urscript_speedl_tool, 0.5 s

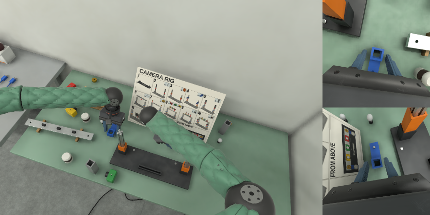R 130 931 417, 58 79 -20, -31 0 -95, 44. L -177 957 480, -10 94 -33, -96 0 28, 54. Base. Camera 978, 6 83 55, 100 -8 0

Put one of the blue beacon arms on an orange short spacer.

speedl(in_tool([0.000, 0.000, 0.000, 0.00, 0.00, 0.00]), a=5) # right
rq_move(154) # right
speedl(in_tool([0.000, 0.001, 0.002, 0.00, 0.00, 0.00]), a=5) # left
rq_move(208) # left
set_base([0.000, 0.000, 0.000])
